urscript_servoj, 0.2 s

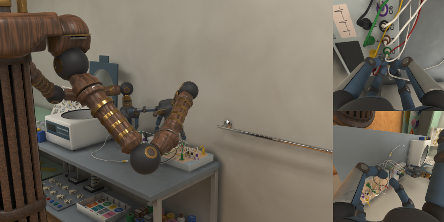R joints 85 44 -79 121 93 -96 -10, 515 -253 271, 1 71 -71, 71 49 50, 11, tips 0 -15 163, 146 0 157, 0 16 163, -145 0 159. L joints 40 55 -80 85 54 -95 78, 732 209 89, 1 0 -100, -78 -62 0, 5, tips 0 11 178, 12 0 177, 0 -13 178, -13 0 178. Torso joints 432. Base. Camera -650 -1413 755, 71 66 -24, 68 -73 -1
servoj([1.4796, 0.7755, -1.3765, 2.1041, 1.6237, -1.6826, -0.1801]) # right
rq_move(240) # right
set_thumb([0.000, -0.015, 0.163]) # right
set_index([0.146, 0.000, 0.157]) # right
set_middle([0.000, 0.016, 0.163]) # right
set_ring([-0.145, 0.000, 0.159]) # right
servoj([0.7016, 0.9570, -1.3921, 1.4803, 0.9371, -1.6552, 1.3644]) # left
rq_move(248) # left
set_thumb([0.000, 0.011, 0.178]) # left
set_index([0.012, 0.000, 0.177]) # left
set_middle([0.000, -0.013, 0.178]) # left
set_ring([-0.013, 0.000, 0.178]) # left
set_torso([0.432])
set_base([0.000, 0.000, 0.0000])

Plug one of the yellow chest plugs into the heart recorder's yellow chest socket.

servoj([1.4709, 0.7793, -1.3726, 2.0996, 1.6250, -1.6810, -0.1766]) # right
set_index([0.147, 0.000, 0.157]) # right
set_ring([-0.146, 0.000, 0.158]) # right
servoj([0.6986, 0.9455, -1.4007, 1.4562, 0.9297, -1.6356, 1.3514]) # left
rq_move(255) # left
set_thumb([0.000, -0.025, 0.149]) # left
set_index([-0.035, 0.000, 0.134]) # left
set_middle([0.000, 0.033, 0.134]) # left
set_ring([0.036, 0.000, 0.132]) # left
set_torso([0.431])
set_base([0.000, 0.000, 0.0001])
